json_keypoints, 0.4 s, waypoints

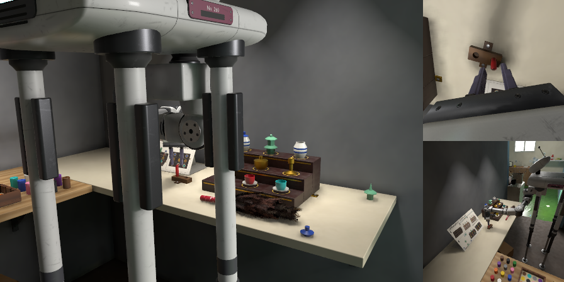R 617 430 85, -1 0 -100, -50 87 0, 32. Base. Camera -541 -583 485, 80 57 -20, 58 -82 -2
{"arm": {"points": [617.5, 430.2, 205.2, 629.7, 407.5, 85.1, 603.7, 452.4, 85.2]}, "base": [0.0, 0.0, 0.000]}

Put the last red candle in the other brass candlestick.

{"arm": {"points": [616.3, 429.9, 176.5, 621.1, 421.7, 56.4, 611.0, 439.0, 56.5]}, "base": [0.0, 0.2, 0.000]}
